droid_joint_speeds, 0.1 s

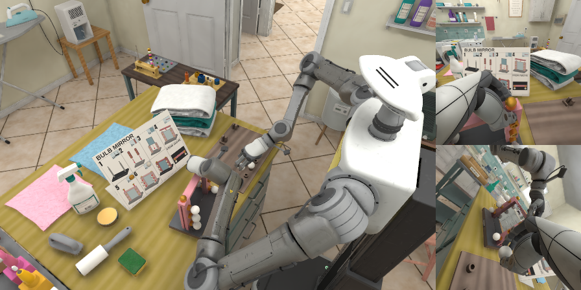R joints 60 61 -111 124 -38 -35 87, 469 -87 138, 40 16 -90, 36 88 32, 22, tips 15 32 134, 27 70 135, 8 71 135, -11 47 60. L joints 37 44 -59 125 17 -67 101, 587 50 211, 7 -54 -84, -99 -13 0, 24, tips 15 -30 134, 25 -70 135, 7 -70 135, -12 -47 60. Torso joints 892. Base. Camera 157 669 1120, 35 -60 -72, -87 -50 -1

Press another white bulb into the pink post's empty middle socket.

[0.28, -0.33, -0.26, -0.03, -0.03, -0.29, -0.47, 0.93, 0.000, 0.000, 0.000, 0.000, 0.000, 0.000, 0.000, 0.000, 0.000, 0.000, 0.000, 0.000, 0.01, 0.01, 0.01, 0.01, 0.01, -0.01, 0.00, 0.92, 0.000, 0.000, 0.000, 0.000, 0.000, 0.000, 0.000, 0.000, 0.000, 0.000, 0.000, 0.000, -0.006, 0.000, 0.000, 0.00]
